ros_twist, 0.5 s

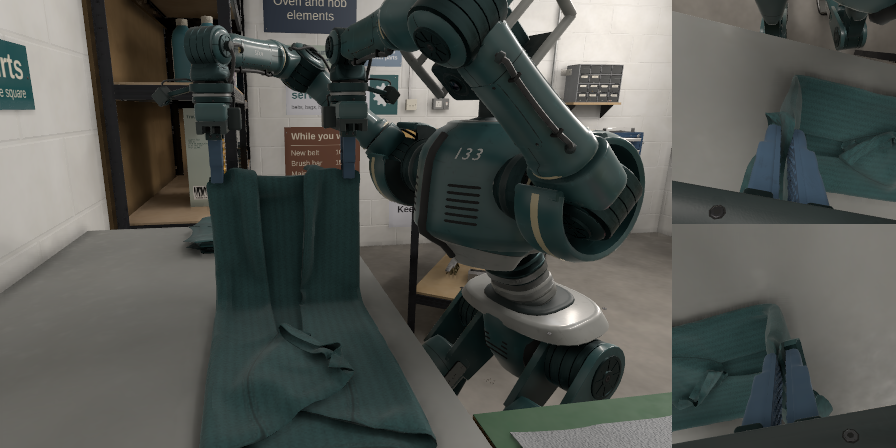R 475 -163 1041, -1 -1 -100, -26 -97 1, 6. L 255 -102 1044, -1 -1 -100, 27 96 -1, 8. Base. Camera 618 638 1153, -40 -88 -24, -91 42 0

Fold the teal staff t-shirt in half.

right_twist: {linear: {x: 0.029, y: 0.121, z: 0.060}, angular: {x: 0.00, y: 0.00, z: 0.00}}
right_gripper: {position: 0.004}
left_twist: {linear: {x: 0.029, y: 0.119, z: 0.060}, angular: {x: 0.00, y: 0.00, z: 0.00}}
left_gripper: {position: 0.006}
cmd_vel: {linear: {x: 0.000, y: 0.000}, angular: {z: 0.000}}
